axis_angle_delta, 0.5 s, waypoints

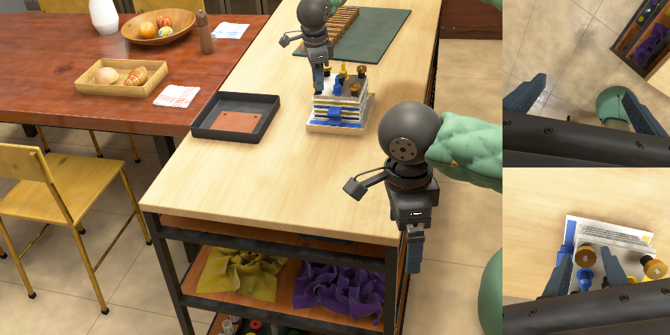R 765 -196 144, -1 0 -100, 9 -100 0, 42. L 692 560 261, 0 0 -100, 0 -100 0, 110. Base. Camera 859 1207 927, 8 -80 -60, -99 0 -13

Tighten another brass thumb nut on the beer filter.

right position: -0.1 0.1 1.5; rotation: -0.03 0.02 1.00 2.7
left rotation: 0.98 0.17 -0.03 0.1
base: 0.0 0.0 0.0
